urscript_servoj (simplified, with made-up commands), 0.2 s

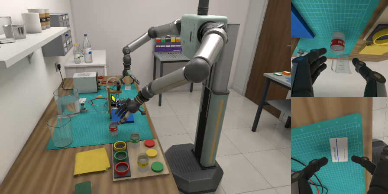R joints 69 62 -101 74 -59 -2 -71, 486 -503 43, 0 0 -100, -99 12 0, 56, tips 0 -38 134, 23 103 129, 0 36 136, -23 103 129. L joints 67 54 -108 109 -8 -49 15, 594 227 115, 71 -5 -70, 6 100 -1, 66, tips 0 42 145, 23 -41 147, 0 -41 146, -23 -41 146. Torso joints 812. Base. Camera 613 1211 710, -16 -89 -42, -99 17 1
right: servoj([1.2002, 1.0901, -1.7557, 1.2987, -1.0286, -0.0326, -1.2326])
right: rq_move(143)
right: set_thumb([0.000, -0.038, 0.134])
right: set_index([0.023, 0.103, 0.129])
right: set_middle([0.000, 0.036, 0.136])
right: set_ring([-0.023, 0.103, 0.129])
left: servoj([1.1619, 0.9472, -1.8889, 1.9023, -0.1439, -0.8598, 0.2668])
left: rq_move(122)
left: set_thumb([0.000, 0.042, 0.145])
left: set_index([0.023, -0.041, 0.147])
left: set_middle([0.000, -0.041, 0.146])
left: set_ring([-0.023, -0.041, 0.146])
set_torso([0.812])
set_base([0.000, 0.000, 0.0000])

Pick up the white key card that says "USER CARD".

right: rq_move(142)
right: set_middle([0.000, 0.036, 0.135])
right: set_ring([-0.023, 0.103, 0.128])
left: servoj([1.1614, 1.0381, -1.8998, 1.9888, -0.1185, -0.8887, 0.2513])
left: rq_move(119)
left: set_thumb([0.000, 0.043, 0.145])
left: set_index([0.023, -0.042, 0.146])
left: set_middle([0.000, -0.042, 0.146])
left: set_ring([-0.023, -0.042, 0.147])
set_base([0.000, 0.000, -0.0001])
